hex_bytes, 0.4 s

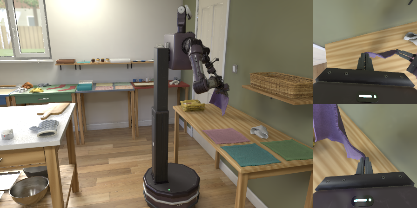R 597 454 1912, 58 67 46, 80 -39 -45, 2. L 561 336 2084, 61 79 -2, -11 7 -99, 1. Base. Camera 676, 0 27 96, 100 0 0

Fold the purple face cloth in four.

7BB8BD73783F74064DFFD79083487E7A483AB57FFF800800800
